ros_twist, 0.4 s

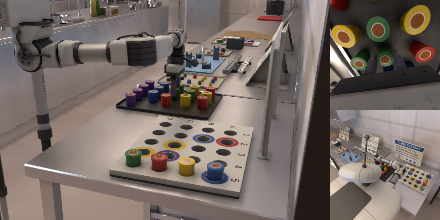R 601 393 38, -1 0 -100, 2 -100 0, 42. Base. Camera 1018 -999 487, -29 89 -34, 95 32 2

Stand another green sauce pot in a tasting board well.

twist: {linear: {x: 0.002, y: -0.005, z: 0.077}, angular: {x: 0.00, y: 0.00, z: -0.01}}
gripper: {position: 0.032}
cmd_vel: {linear: {x: 0.000, y: 0.000}, angular: {z: 0.000}}
